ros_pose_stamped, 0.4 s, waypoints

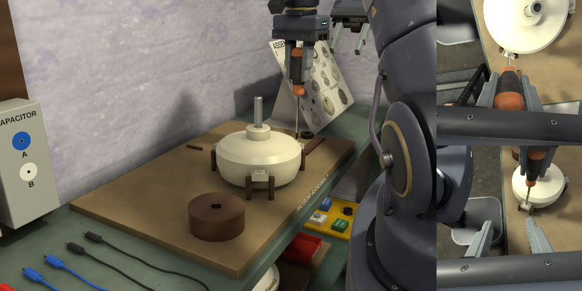R 330 -342 277, 1 70 -71, 100 0 1, 46. L 386 -206 236, 0 0 -100, 97 -24 0, 29. Base. Camera 60 577 405, 53 -77 -37, -83 -56 -3
right_pose: {position: {x: 0.3302, y: -0.3416, z: 0.2773}, orientation: {x: -0.653, y: -0.655, z: -0.271, w: 0.266}}
right_gripper: {position: 0.0464}
left_pose: {position: {x: 0.3863, y: -0.2064, z: 0.2358}, orientation: {x: 0.788, y: 0.616, z: -0.001, w: 0.000}}
left_gripper: {position: 0.0289}
base: {forward: 0.0000, left: 0.0000, turn_left: 0.000}

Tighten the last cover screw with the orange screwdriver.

right_pose: {position: {x: 0.3302, y: -0.3415, z: 0.2773}, orientation: {x: -0.653, y: -0.655, z: -0.271, w: 0.265}}
left_pose: {position: {x: 0.3861, y: -0.2068, z: 0.2360}, orientation: {x: 0.775, y: 0.632, z: 0.002, w: 0.001}}
left_gripper: {position: 0.0004}
